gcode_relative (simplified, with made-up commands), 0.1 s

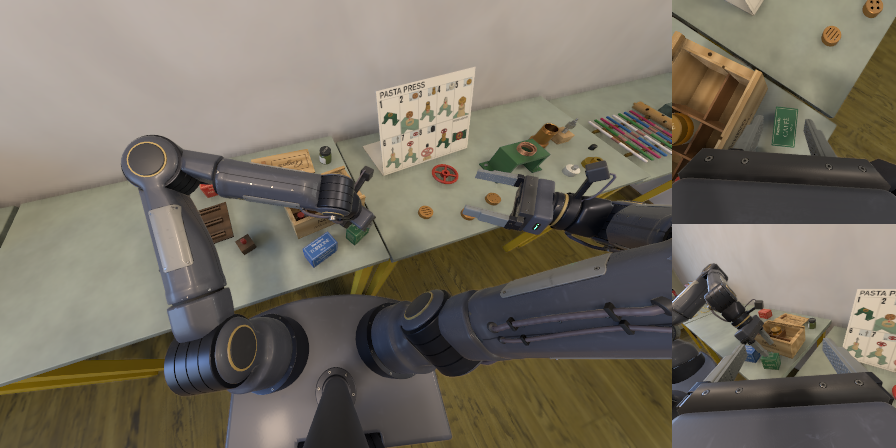R 311 -332 274, 57 80 -21, 80 -59 -6, 110. L 373 -105 105, 31 -34 -89, -74 -67 0, 58. Base. Camera 39 -8 650, 50 -4 -86, -9 -100 0

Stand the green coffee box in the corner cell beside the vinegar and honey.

T2 G91 G1 X-0.1 Y-1.1 Z-1.2
